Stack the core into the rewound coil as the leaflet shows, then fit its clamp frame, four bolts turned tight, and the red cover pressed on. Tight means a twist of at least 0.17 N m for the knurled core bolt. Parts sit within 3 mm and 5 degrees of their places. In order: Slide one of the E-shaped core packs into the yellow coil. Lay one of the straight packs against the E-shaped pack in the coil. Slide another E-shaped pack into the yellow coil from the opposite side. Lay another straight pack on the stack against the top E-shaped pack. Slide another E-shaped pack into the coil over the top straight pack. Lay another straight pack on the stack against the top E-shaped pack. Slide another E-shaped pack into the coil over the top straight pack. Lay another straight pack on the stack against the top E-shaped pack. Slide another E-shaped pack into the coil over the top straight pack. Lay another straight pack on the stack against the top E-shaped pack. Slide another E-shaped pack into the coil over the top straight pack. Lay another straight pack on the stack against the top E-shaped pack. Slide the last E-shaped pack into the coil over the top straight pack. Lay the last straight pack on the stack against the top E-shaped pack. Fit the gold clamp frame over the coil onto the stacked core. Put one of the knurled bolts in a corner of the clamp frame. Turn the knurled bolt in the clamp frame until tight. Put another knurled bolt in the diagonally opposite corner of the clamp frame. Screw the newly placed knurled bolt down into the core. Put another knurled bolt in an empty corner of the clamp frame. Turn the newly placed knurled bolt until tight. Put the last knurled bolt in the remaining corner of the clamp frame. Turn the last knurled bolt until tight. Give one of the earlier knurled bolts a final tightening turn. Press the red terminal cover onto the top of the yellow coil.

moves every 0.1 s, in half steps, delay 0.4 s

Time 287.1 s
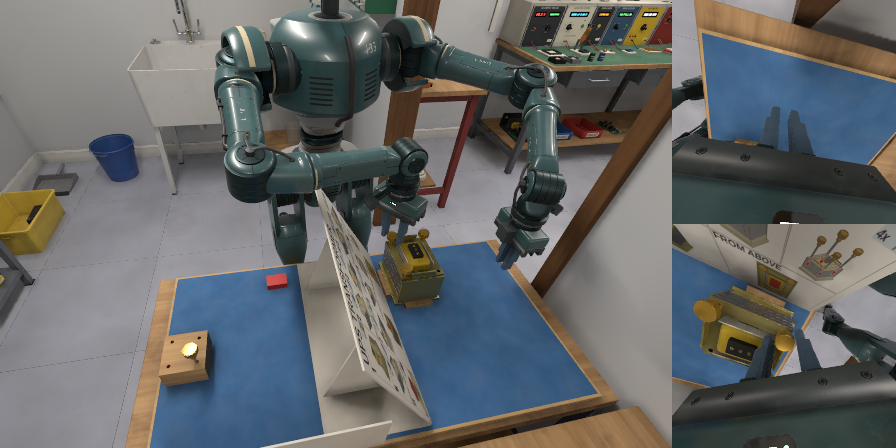C542 R540642401500600499412500548031e468582378 L605648388501600501521501402013e619570458

R500500500500380500500e501482497
R500500500500380500500
R500500500500378500500
R500500500500380500500
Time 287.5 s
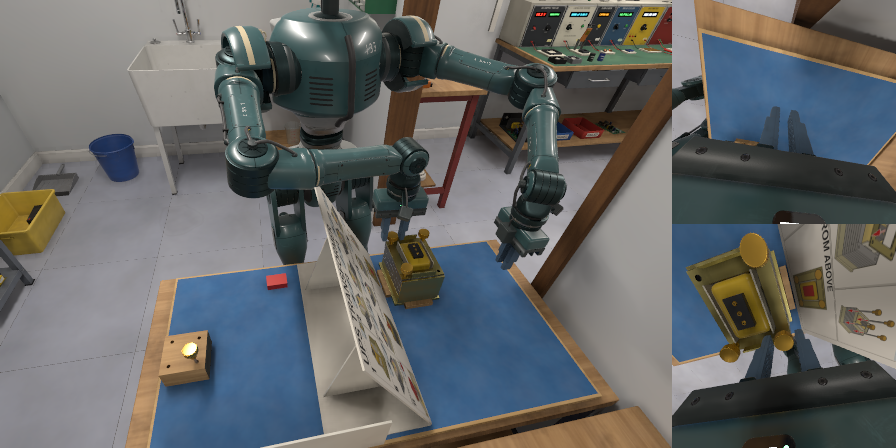C542 R540642401500600499412499452031e468580377 L605648388501600501521501402013e619570458

R500500500500382500500
R500498500500380500500
R500498500501380502500
R500500500501380502500
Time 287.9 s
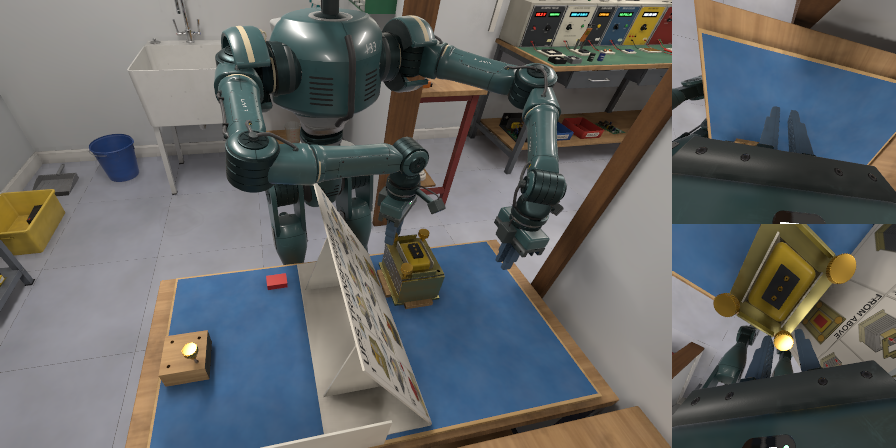C542 R539642401500600499471499404031e469576377 L605648388501600501521501402013e619570458

R500500500500380500500
R500500500500382500500
R500500500500380500500
R500500500500382500500
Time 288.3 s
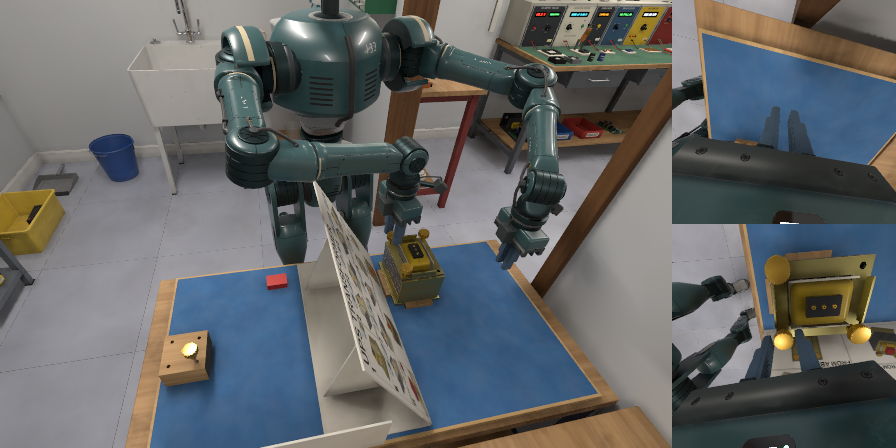C542 R539642401500600499556500417031e469575377 L605648388501600501521501402013e619570458

R500500500500380500500
R500500500501382502500e502486499
R500500500501380502500
R500500500500380500500
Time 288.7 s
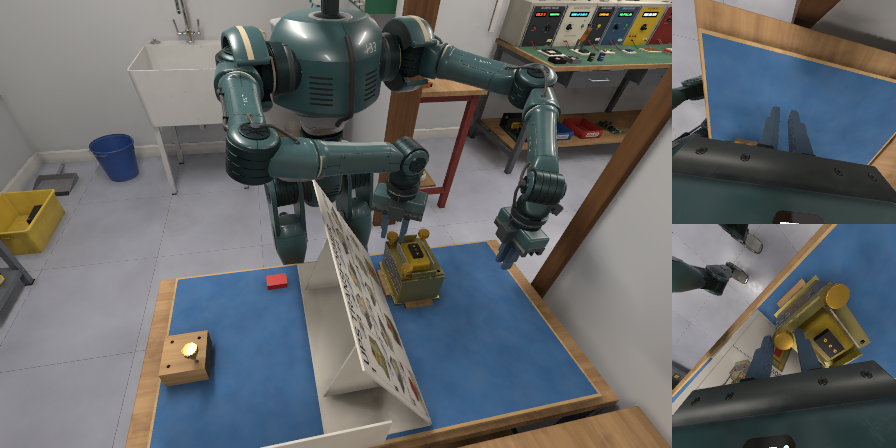C542 R540642401500600499600500491031e469573377 L605648388501600501521501402013e619570458

R500500500500380500500
R500500500500380500500
R500500500500388500481
R500500500500432500500
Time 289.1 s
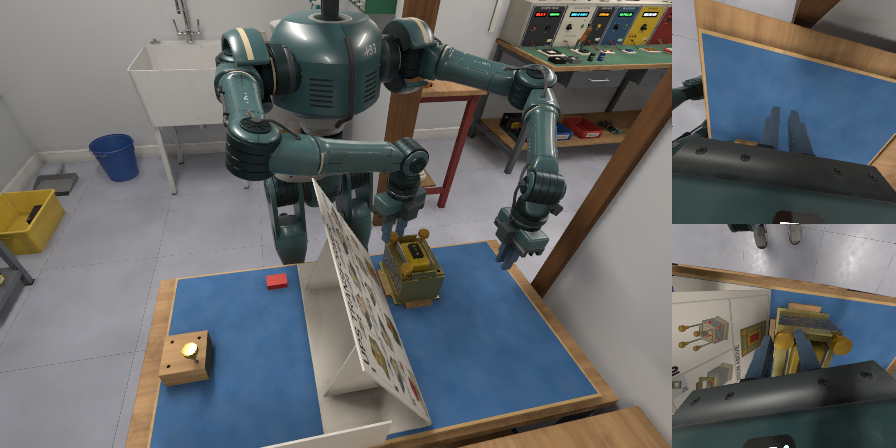C542 R539642401500600499570501571031e470571377 L605648388501600501521501402013e619571458

R500500500500486500500
R502500499500548500500
R502500499500596500500
R502500499500616500500e500496500
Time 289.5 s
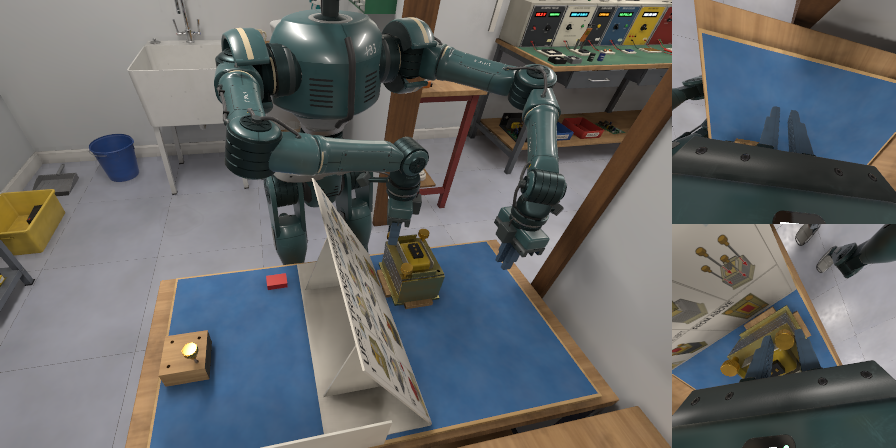C542 R539642401500600500495500600025e470571377 L605648388501600501521501402013e619571458

R500500500500620500500
R500500500500620500500
R500500500500620500500
R500500500500622500500
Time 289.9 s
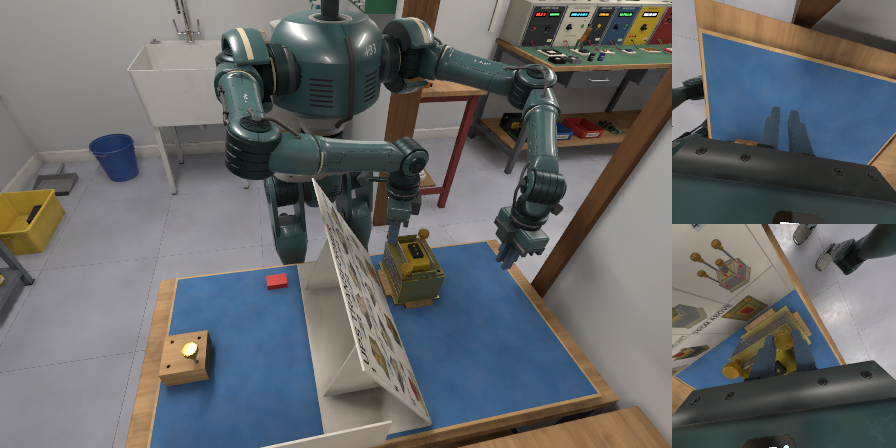C542 R539642401500600500548500588024e470571377 L605648388501600501521501402013e619571458

R500500500500620500500
R500500500500620500500
R500500500500618500500
R500500500500620500500
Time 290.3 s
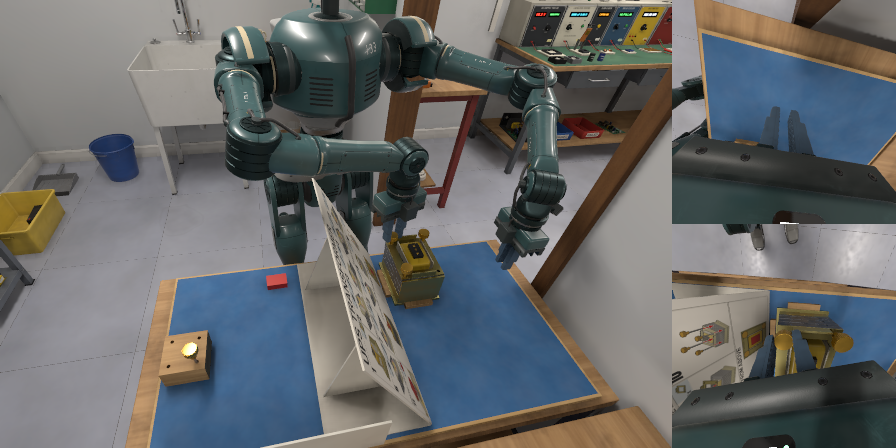C542 R539642401500600499596500529024e469572377 L605648388501600501521501402013e619571458

R499500498500620500500
R499500498500620500500
R499500498500618500500
R499500498500620500500
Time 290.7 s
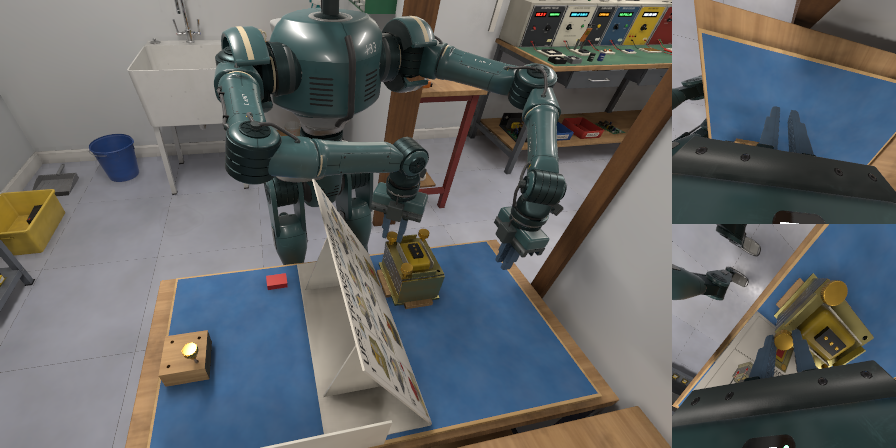C542 R539642401500600499583500444024e469574377 L605648388501600501521501402013e619571458

R499500498500620500500
R499500498500622500500
R499500498500618500500
R499500498500620500500
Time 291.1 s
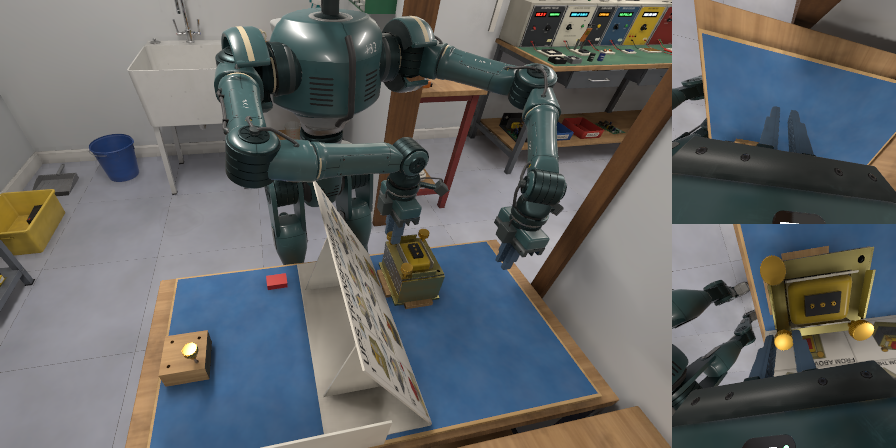C542 R539642401500600499509499400024e469576377 L605648388501600501521501402013e619571458

R499500498500620500500
R499500498500620500500
R499500498500620500500
R499500498500618500500
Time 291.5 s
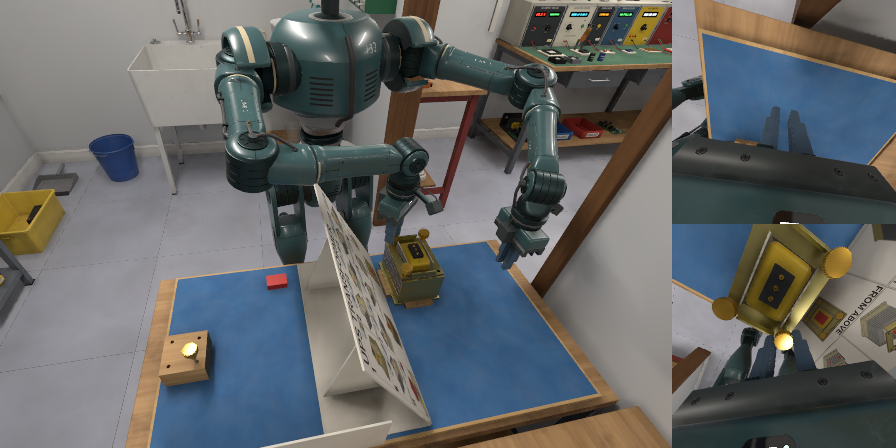C542 R540642401500600500428500431024e468579377 L605648388501600501521501402013e619571458

R499500498500620500500
R499500498498620501500
R499500498498612501500
R499500498500570500500e501504502
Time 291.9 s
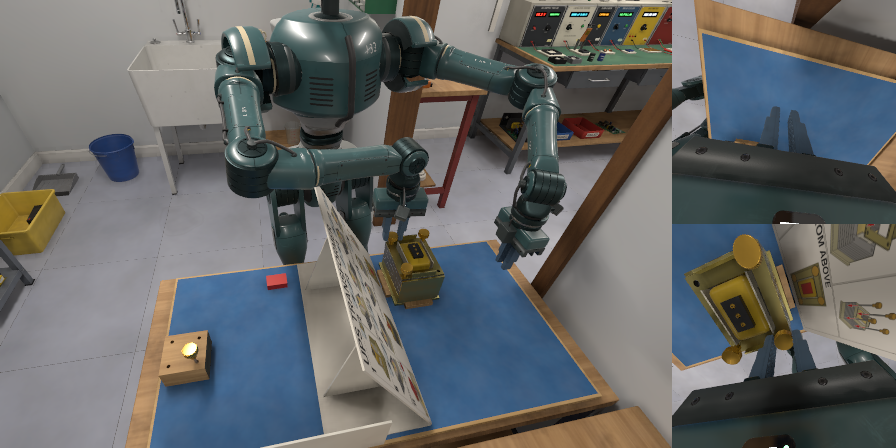C542 R540642401500600500401500513024e468582378 L605648388500600501521501402013e619571458

R499500498500526500500
hold
hold
R499498498500498500510
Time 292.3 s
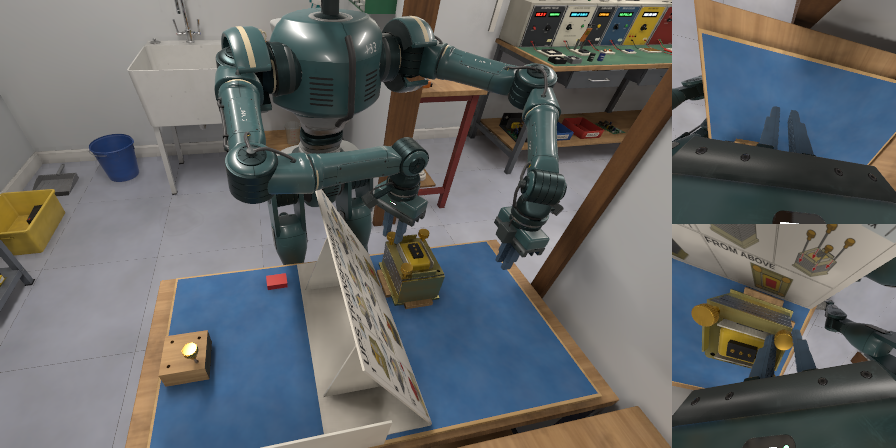C542 R540642401500600499441500581024e468584378 L605648388501600501521501402013e619570458

R500498500500488500507
R500498500500448500500
R501500502500404500500
R501500502500384500500
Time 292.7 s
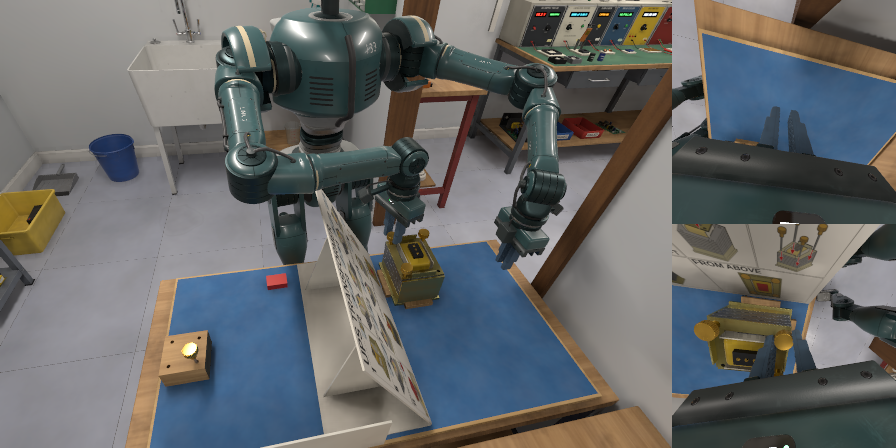C542 R540642401500600499446500584024e468584378 L605648388501600501521501402013e619570458

R501500502500380500500
R500498500500380500500
R500500500500380500500
R500500500500380500500
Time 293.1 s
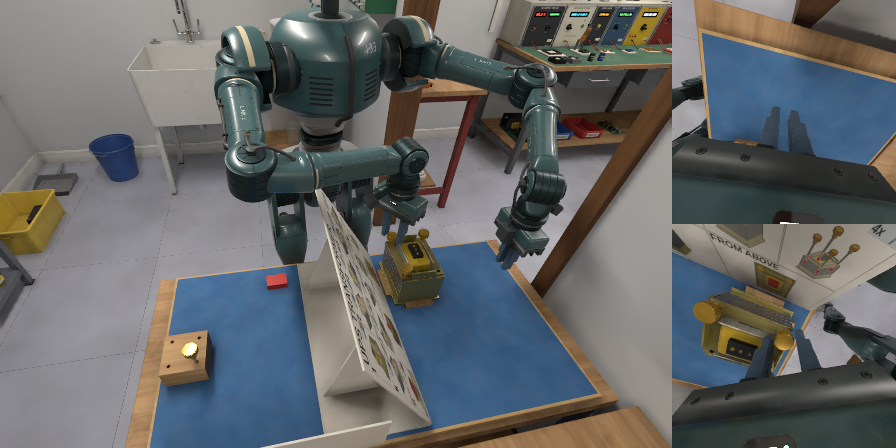C542 R540642401500600499413500549031e468582378 L605648388501600501521501402013e619570458

R500500500500382500500
R500500500500382500500
R500500500500380500500e503480498
R500498500500380500500
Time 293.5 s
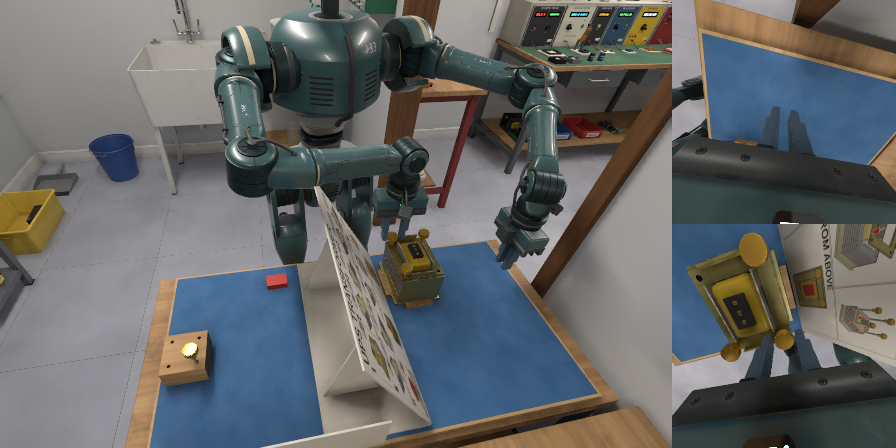C542 R540642401500600499407500463031e468579377 L605648388501600501521501402013e619570458

R501498502500380500500
R500500500500380500500
R500502500500380500500
R500500500500380500500
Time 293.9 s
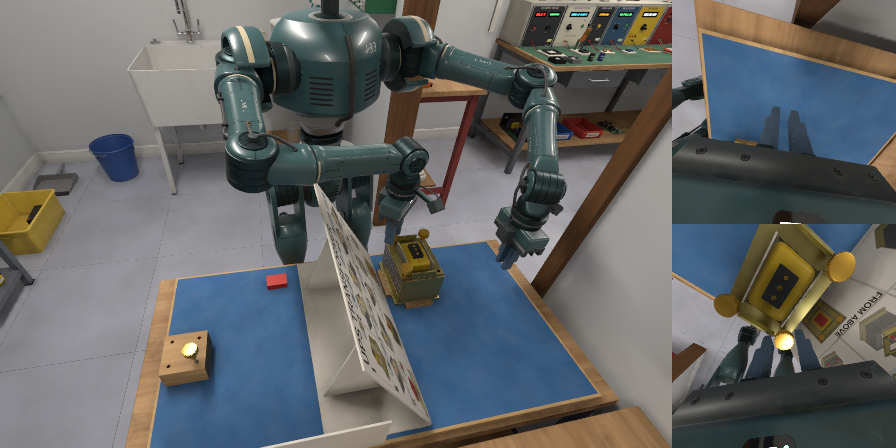C542 R540642401500600499470499405031e469576377 L605648388501600501521501402013e619571458

R500500500500380500500
R500500500500378500500
R500500500500380500500
R502500499498382501500
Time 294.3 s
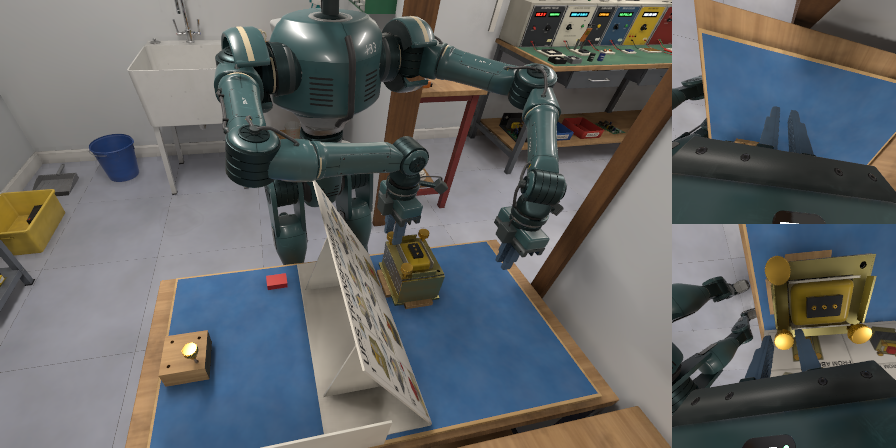C542 R540642401500600499555499416031e469574377 L605648388501600501521501402013e619571458

R500500500498382501500
R500500500501382502500
R500500500501380502500
R500500500500380500500e506488501
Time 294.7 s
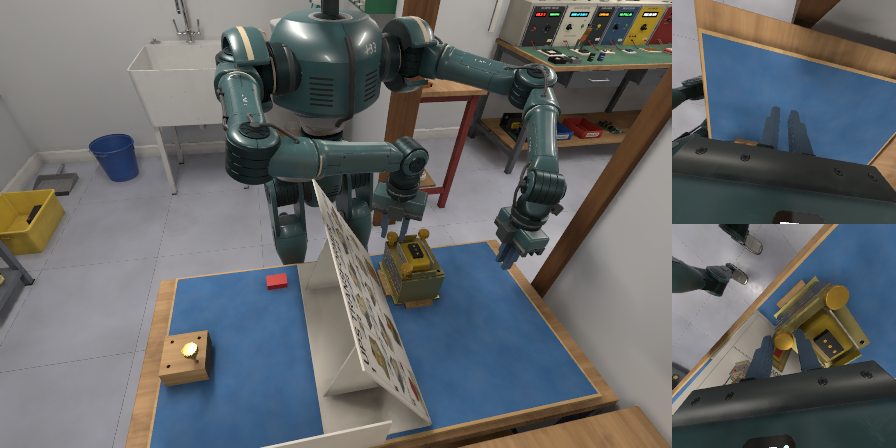C542 R540642401500600499600500491031e469573377 L605648388501600501521501402013e619571458

R500498500500380500500
R500498500500380500500
R500500500500388500481
R500500500500432500500
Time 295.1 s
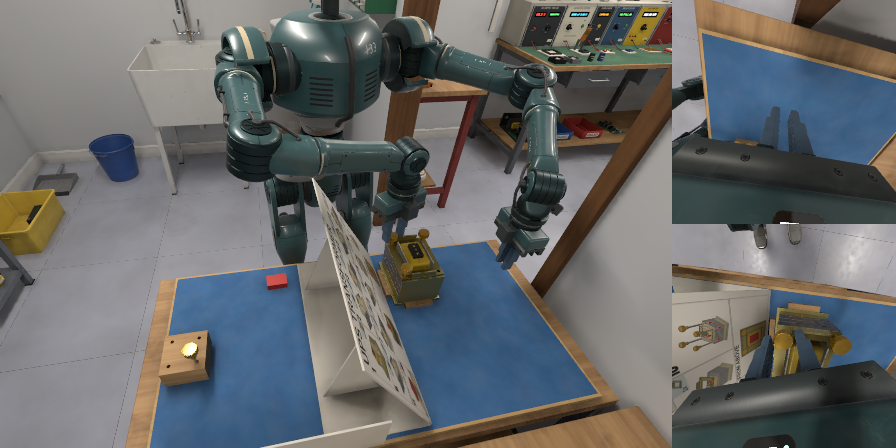C542 R540642401500600499570501571031e470571377 L605648388501600501521501402013e619570458

R500500500500484500500
R500500500500548500500
R500500500500596500500
R500500500500616500500
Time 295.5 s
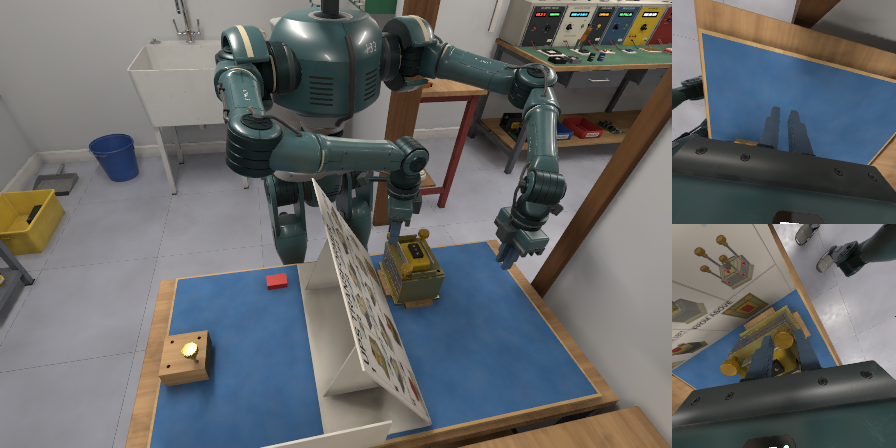C542 R540641401500600499496501600025e470570377 L605648388501600501521501402013e619570458

R501500502500620500500
R501500502500620500500
R501500502500620500500
R501500502500620500500
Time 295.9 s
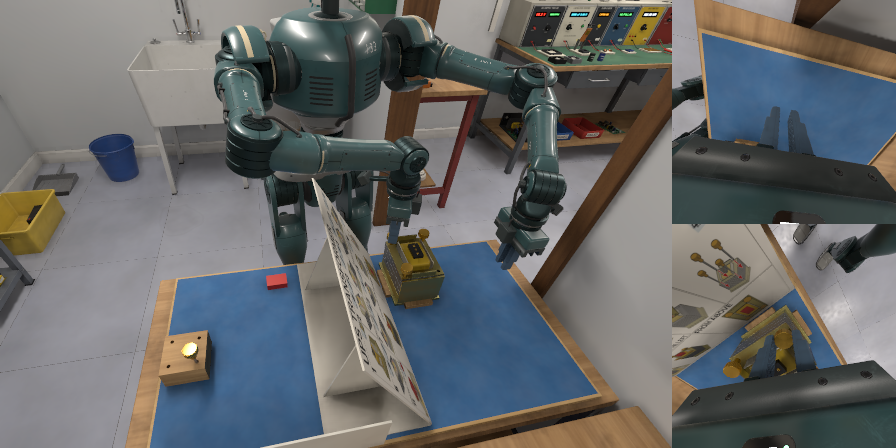C542 R540641401500600499548501588024e470571377 L605648388501600501521501402013e619570458

R501500502500620500500e500502500
R501500502500622500500
R501500502499622498500
R501500502499618498500
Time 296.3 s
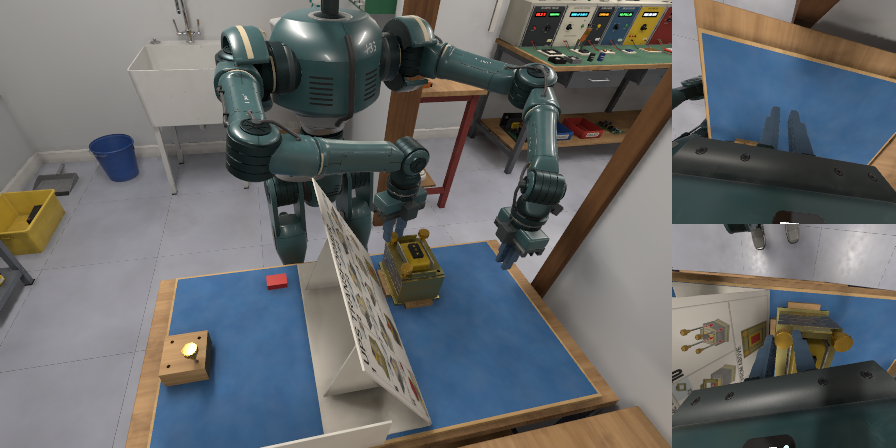C542 R539641401500600499598501519024e470573377 L605648388501600501521501402013e619570458

R503500501499618498500
R503500501499620498500
R503500501499622498500
R503500501499620498500
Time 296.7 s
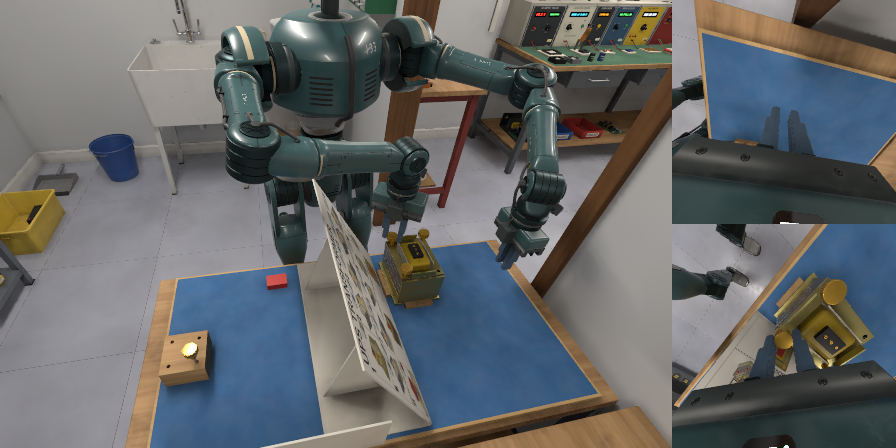C542 R539641401499600499576500435024e469574377 L605648388501600501521501402013e619570458

R503500501499620498500
R503500501499620498500
R502500499499620498500
R502500499497620499500e501508502
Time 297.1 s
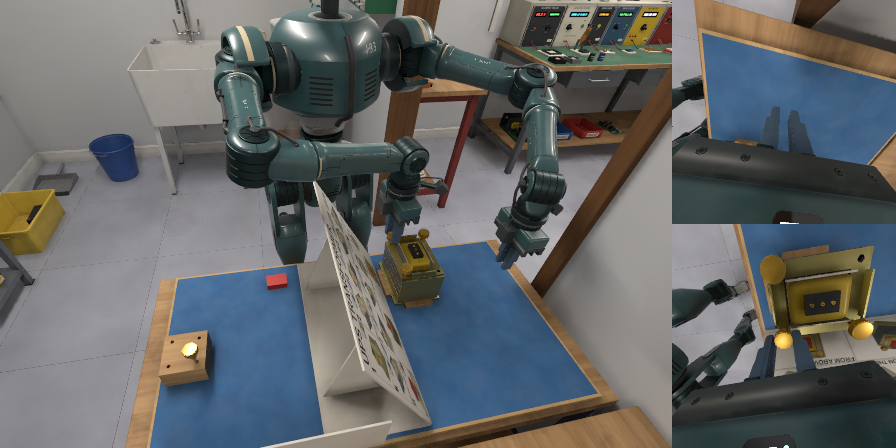C542 R539641401499600500508500400024e469576377 L605648388501600501521501402013e619570458

R502500499497620499500
R502500499500620500500
R502500499500622500500
R502500499500620500500
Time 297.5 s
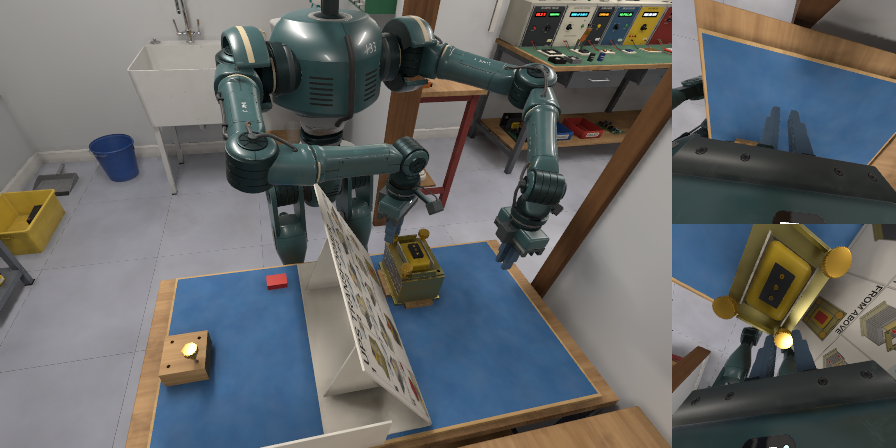C542 R539641401500600500428500431024e468578377 L605648388501600501521501402013e619570458

R501500497500620500500
R501500497498622501500
R499500498498612501500e501508502
R499500498500570500500
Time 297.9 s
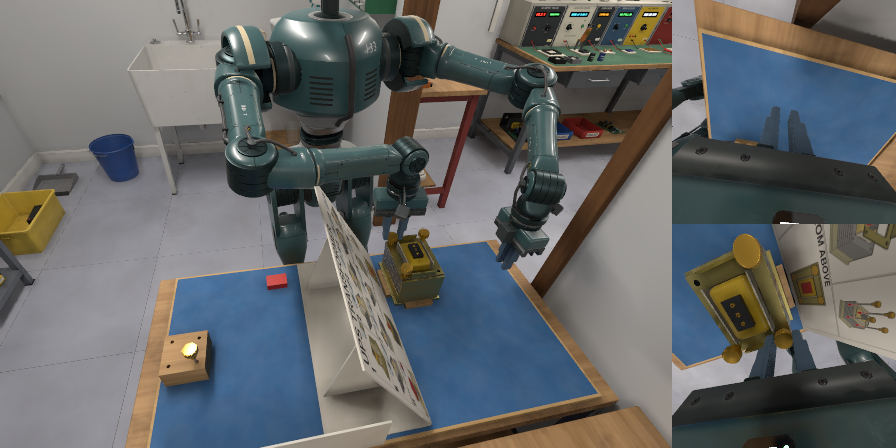C542 R540641401500600500401500512024e468581378 L605648388501600501521501402013e619570458

R499500498500526500500
hold
hold
R499500498500498500510
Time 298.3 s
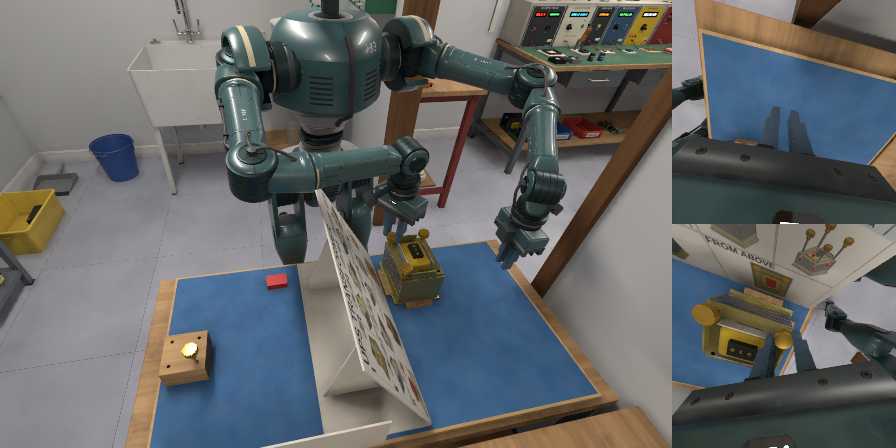C542 R540641401500600499442500581024e468584378 L605648388501600501521501402013e619571458

R499500498500488500507
R499500498500448500500
R501500502500404500500
R501500502500382500500
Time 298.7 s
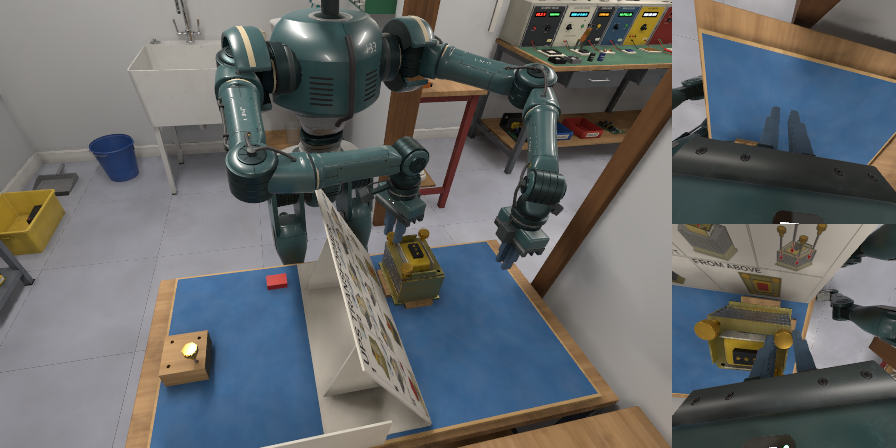C542 R540641401500600499445500583029e468584378 L605648388501600501521501402013e619570458

R500500500500380500500
R500500500500380500500
R500500500500382500500
R501500502500380500500
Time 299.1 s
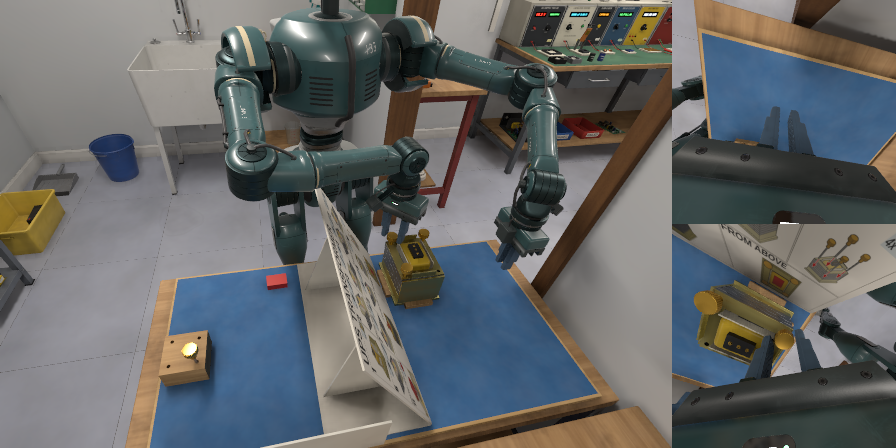C542 R540641401500600499408500539031e468582378 L605648388501600501521501402013e619570458

R500500500500380500500
R500500500500380500500e503480498
R500500500500380500500
R500500500500380500500
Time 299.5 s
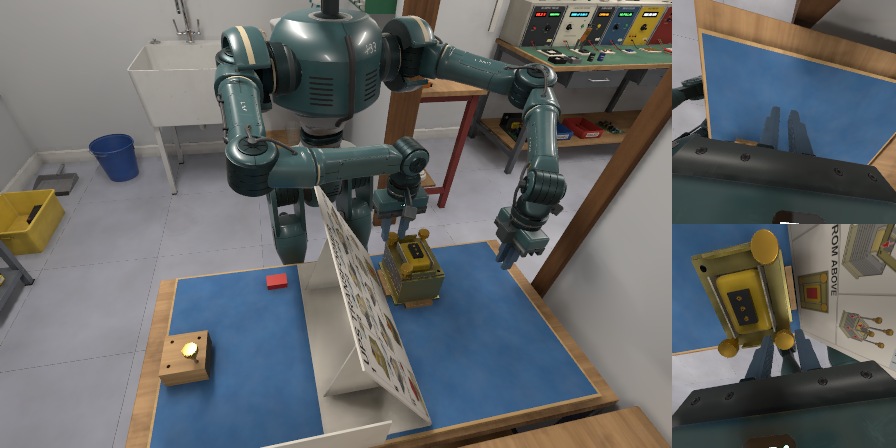C542 R540641401500600499412500453031e468579377 L605648388501600501521501402013e619571458

R500500500500380500500
R500498500500380500500
R500500500500380500500
R500500500500380500500
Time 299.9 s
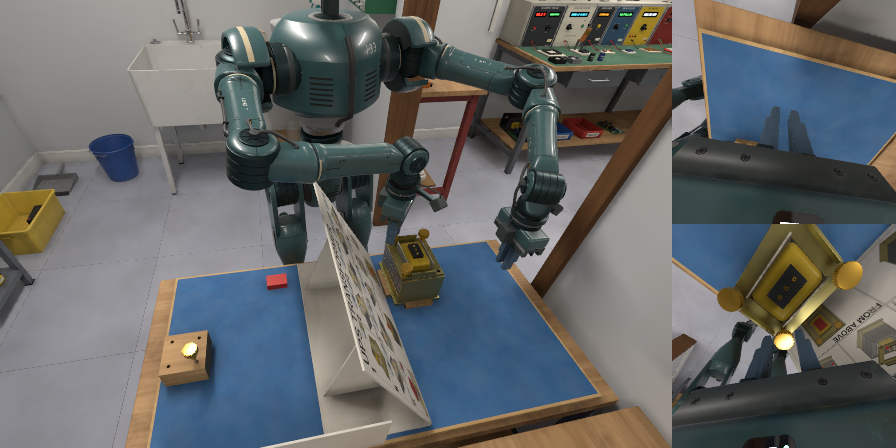C542 R540642401500600499481499402031e469576377 L605648388501600501521501402013e619571458

R500500500500380500500
R500500500500380500500
R500500500500380500500
R500500500498382501500
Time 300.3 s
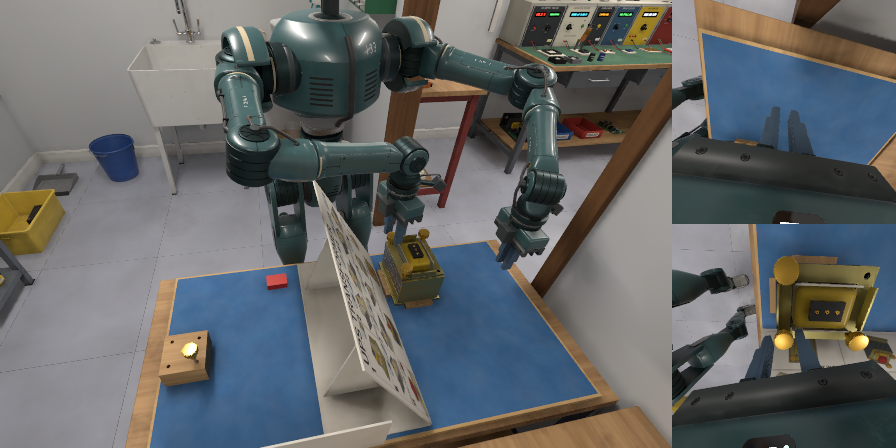C542 R540642401500600499564499423031e469574377 L605648388501600501521501402013e619571458

R500500500498380501500
R500500500501380502500
R500500500501380502500
R500500500500380500500e506486501
